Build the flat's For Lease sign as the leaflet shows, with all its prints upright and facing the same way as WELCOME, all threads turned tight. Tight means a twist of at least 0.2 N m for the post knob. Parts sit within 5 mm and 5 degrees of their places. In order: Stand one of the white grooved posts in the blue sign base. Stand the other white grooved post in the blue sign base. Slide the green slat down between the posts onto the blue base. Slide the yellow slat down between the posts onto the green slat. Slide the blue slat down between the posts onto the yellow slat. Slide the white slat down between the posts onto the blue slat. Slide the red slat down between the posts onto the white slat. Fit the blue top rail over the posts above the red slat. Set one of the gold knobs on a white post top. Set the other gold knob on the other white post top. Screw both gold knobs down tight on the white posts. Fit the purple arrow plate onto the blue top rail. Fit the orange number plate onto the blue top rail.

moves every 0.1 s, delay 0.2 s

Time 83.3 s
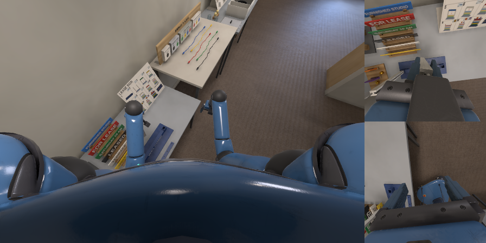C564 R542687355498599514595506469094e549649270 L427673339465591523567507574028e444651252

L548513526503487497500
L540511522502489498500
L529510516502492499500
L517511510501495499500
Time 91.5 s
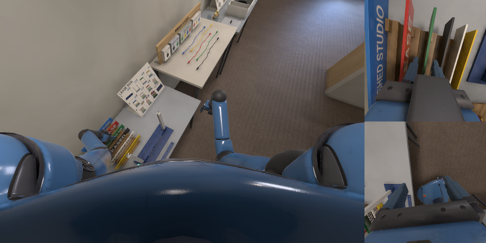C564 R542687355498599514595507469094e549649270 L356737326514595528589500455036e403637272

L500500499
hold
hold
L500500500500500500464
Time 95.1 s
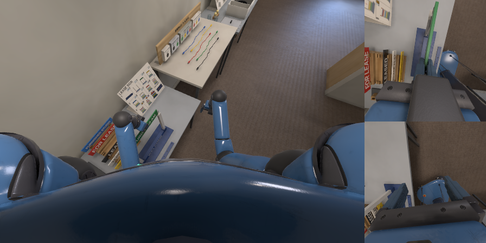C564 R542687355498599514595507469094e549649270 L441673324514595528589500454009e445651236

L500502501499501499500
L500505501
L500505501
L500505500
L500505499
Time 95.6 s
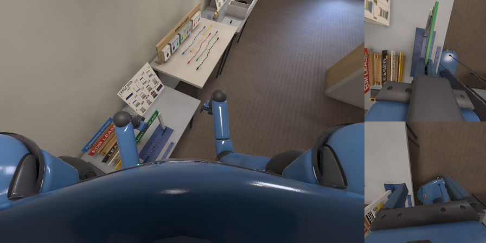C564 R542687355498599514595507469094e549649270 L441675324515595527588499453009e445651236

L500505499
L500505500
L500505500
L500504500
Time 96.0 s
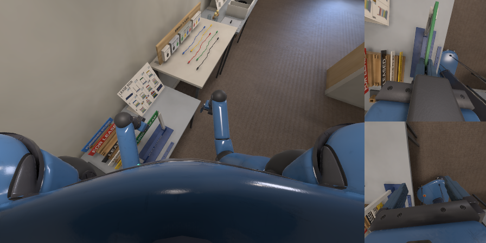C564 R542687355498599514595507469094e549649270 L441678324515595527588499453009e445651235

hold
hold
L500501499
L500510499
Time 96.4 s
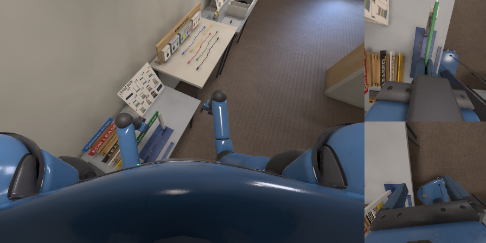C564 R542687355498599514595507469094e549649270 L441679324515595527588499453009e445651235

L500521500
L500530500
L500536499
L500538499
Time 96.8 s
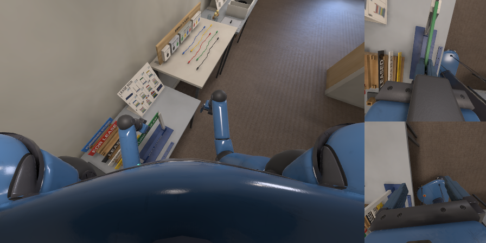C564 R542687355498599514595507469094e549649270 L441687324515595527588499453009e445650232

L500538500
L500537500
L500537499
L500538499
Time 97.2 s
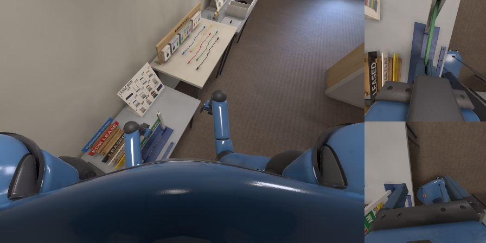C564 R542687355498599514595507469094e549649270 L441705324515595527588499453009e446650230

L500538499
L500537500
L500537500
L500536500
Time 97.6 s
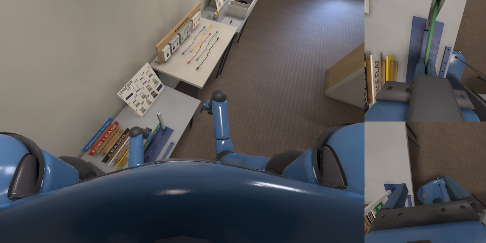C564 R542687355498599514595507469094e549649270 L441722324515595527588499453009e446650231

L500533499
L499524500
L499516500
L500513499500500499500
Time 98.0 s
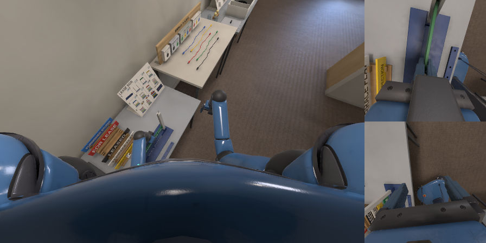C564 R542687355498599514595507469094e549649270 L441736324515595527588499453009e445651235

L500511499
L500506500
hold
hold
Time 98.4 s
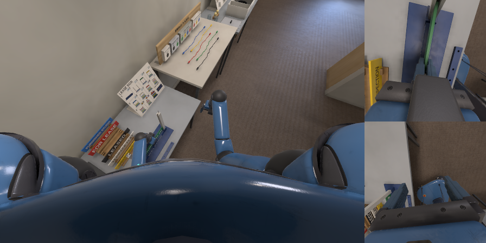C564 R542687355498599514595507469094e549649270 L441741324516595527588498453009e445651237

L500501499500500500527
hold
hold
L500500500
hold
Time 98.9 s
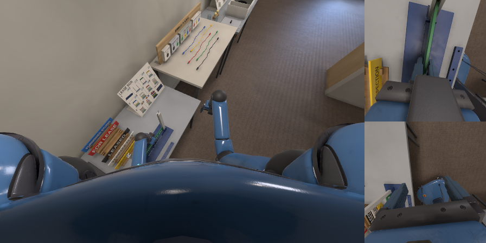C564 R542687355498599514595507469094e549649270 L441741324516595527588498453036e445651237

hold
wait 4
L500498500
L500490500
L499480500
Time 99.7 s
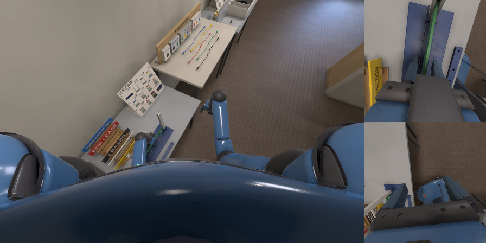C564 R542687355498599514595507469094e549649270 L441741324516595527588498453036e445651237

L496468500500500501500
L490460500498500502500
L479456501496501502500
L470454501495503503500
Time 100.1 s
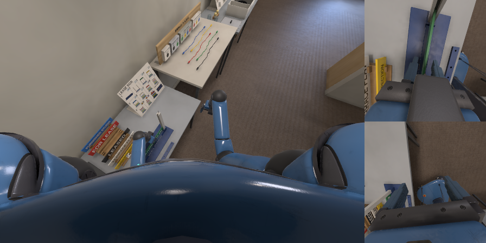C564 R542687355498599514595507469094e549649270 L439730324515595527588499453036e446650233

L466457501494503504500
L468463502494502504500
L475473501495502504500
L483482501497502503500
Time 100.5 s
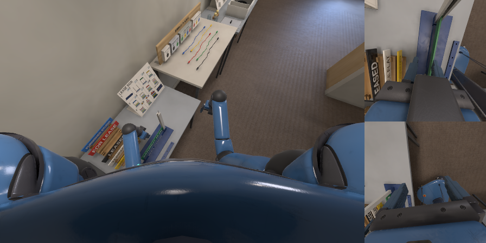C564 R542687355498599514595507469094e549649270 L425709324511598518587500450036e446651238

L491491500
hold
L500499500
hold
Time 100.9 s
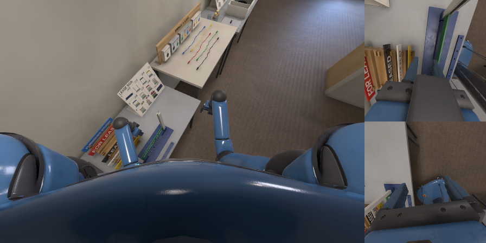C564 R542687355498599514595507469094e549649270 L420704324509598515586501449036e445651241

hold
hold
B499503500
B496512500
B492523500
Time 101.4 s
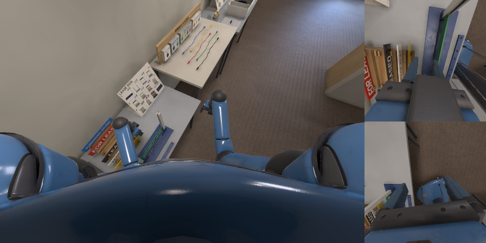C564 R542687355498599514595507469094e549649269 L420704324508599515586501449036e444651241

B489529500
B488529500
B491524500
B496513500
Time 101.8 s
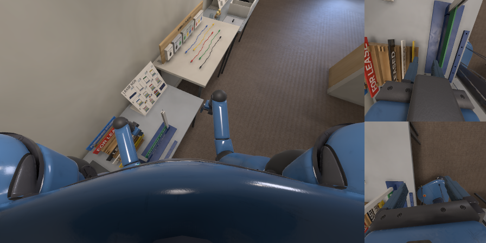C564 R543687355498599514595506469094e552649271 L421704324509598515586500449036e448651242

hold
L508499503499500501500
hold
hold
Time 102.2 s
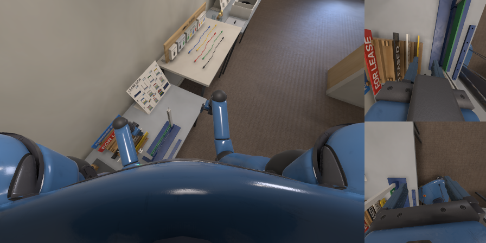C564 R542687355498599514595507469094e548649269 L420704324508599515586500449036e444651240

L496500498
hold
hold
hold
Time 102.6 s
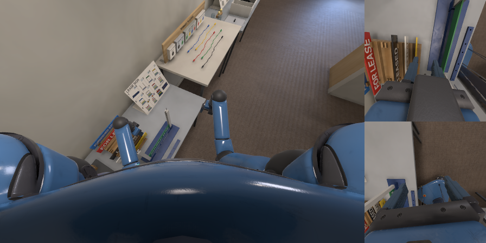C564 R542687355498599514595507469094e550649270 L421704324509599515586500449036e445651241

hold
L499507499501500500500
L493516496502499499500
L487527492502498498500
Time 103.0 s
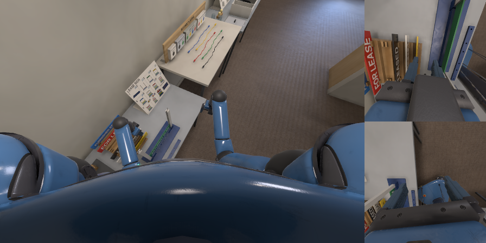C564 R542687355498599514595507469094e549649269 L419705324509598515586501448036e444651240

L482536489503498498500
L479543488505497498500
L479546488505497498500
L481543489504497498500
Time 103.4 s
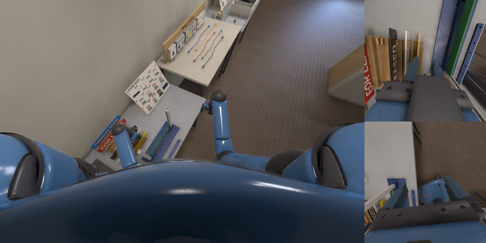C564 R542687355498599514595507469094e550649270 L413721320511597521587500452036e447651240

L483536491504498498500
L488527493503498499500
L492518495502499499500
L495508497
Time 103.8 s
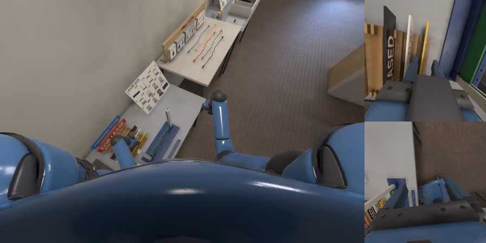C564 R542687355498599514595507469094e549649269 L406737315514595527589500455036e445651243

hold
hold
L501500500
L500502500
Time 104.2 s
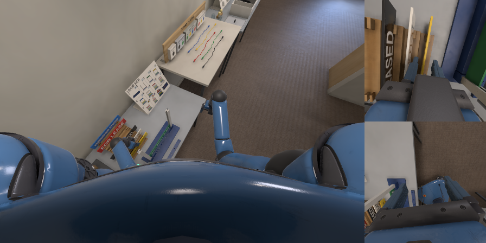C564 R542687355498599514595507469094e549649270 L404740315514595527589500455036e444651244

L500509500500499500500
L500517500
L500521500
L499521500
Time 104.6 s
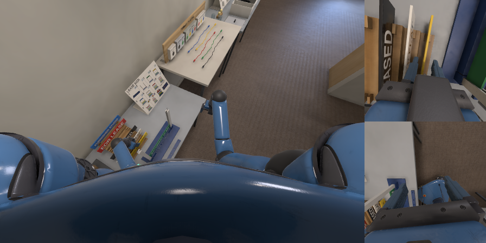C564 R542687355498599514595507469094e549649270 L405745315514595527589499455036e443651245

L500520500
L500516500500500501500
L500509499
hold
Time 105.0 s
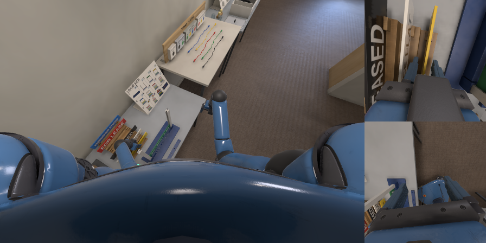C564 R542687355498599514595507469094e549649270 L405753315514595527589500455036e440651249

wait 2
L500500500
hold
L500500501500500500464
hold
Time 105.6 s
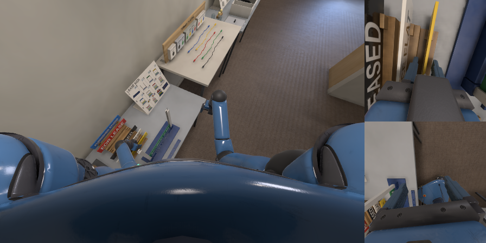C564 R542687355498599514595507469094e549649270 L404753315513595527589500455036e439651249

hold
hold
hold
hold
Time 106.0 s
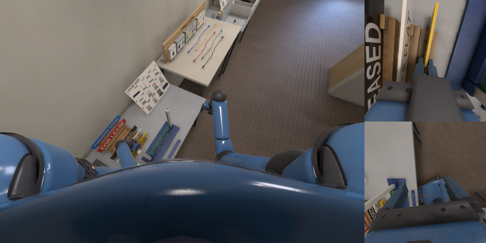C564 R542687355498599514595507469094e549649270 L404753315513595527589500455009e439651250

L500494499
L500484499
L501475500
L502470501
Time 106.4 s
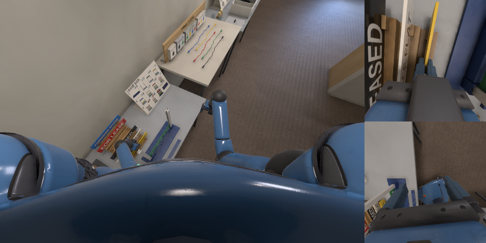C564 R542687355498599514595507469094e549649270 L404750315513595527590500455009e441651247

L506465504
L513459508500501500500
L520454511500502501500
L524449514500503501500
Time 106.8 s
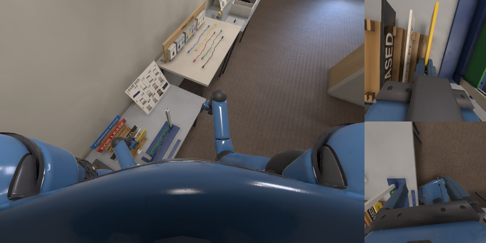C564 R542687355498599514595507469094e549649270 L407734317513595527589501455009e446651241

L527446515
L529446515500502500500
L531448515
L532449515
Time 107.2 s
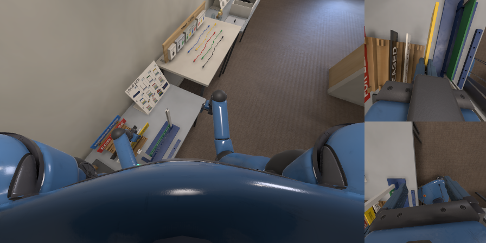C564 R542687355498599514595507469094e549649270 L420708324512596527588503452009e448651236

L535450513
L539452511
L543455507
L545458504500499498500
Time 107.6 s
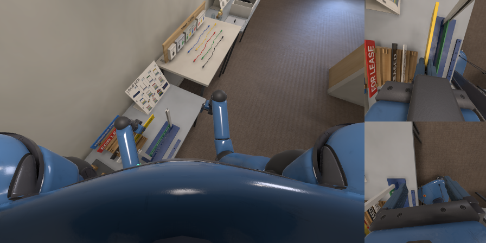C564 R542687355498599514595507469094e549649270 L434689329512596527588502452009e445651237

L542465501
L534473501500499498500
L524484500
L514498500
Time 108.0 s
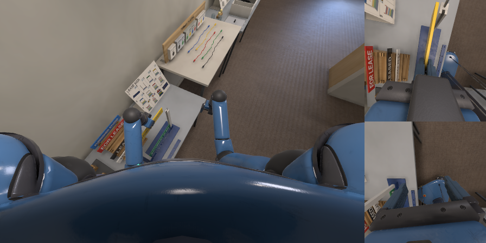C564 R542687355498599514595507469094e549649270 L451673330513595527589501454009e443651241

L506504501
hold
L501500500
hold
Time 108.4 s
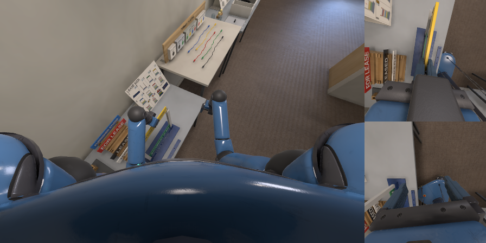C564 R542687355498599514595507469094e549649270 L455673330514595527589500454009e443651241

hold
L500501500
L500503500
L499505500
L499506500
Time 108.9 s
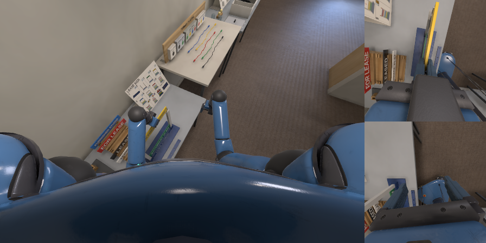C564 R542687355498599514595507469094e549649270 L455674330514595527589500454009e443651241

L500505500
L500505500
L500505499
L500505499
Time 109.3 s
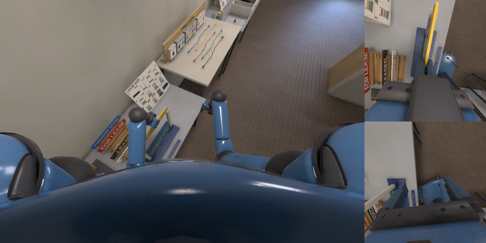C564 R542687355498599514595507469094e549649270 L455676330514595527589500454009e443651240

L500504500
L500502500
hold
hold
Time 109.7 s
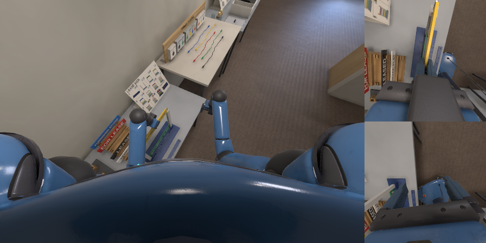C564 R542687355498599514595507469094e549649270 L455678330514595527589500454009e443651239

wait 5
L499509500
L499520499
L500528499
L500533500
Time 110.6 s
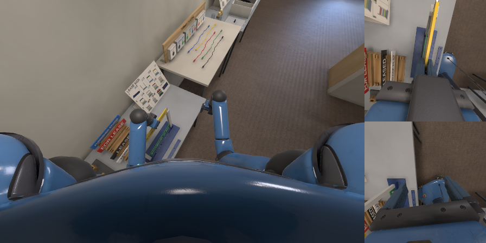C564 R542687355498599514595507469094e549649270 L455681330514595527589500454009e443651238

L500536500
L500536499
L500535499
L500535500
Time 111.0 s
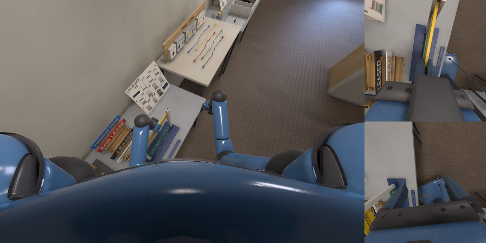C564 R542687355498599514595507469094e549649270 L455697330514595527589500454009e442651234

L500536500
L500535499
L500533499
L500529500
